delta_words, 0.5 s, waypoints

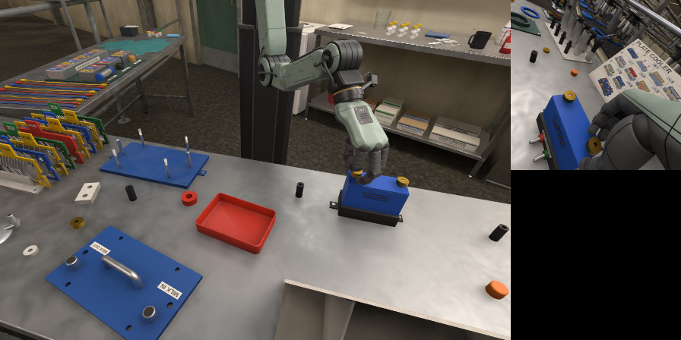R 257 384 498, 1 100 0, 35 0 -94, 37, tips 20 27 149, 30 84 150, 8 83 149, -13 48 79. Camera 518, 1 62 79, 100 -2 0

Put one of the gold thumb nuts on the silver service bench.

R right 0 tipaway 0 close 12t499507500i500494500m500496501r500500499
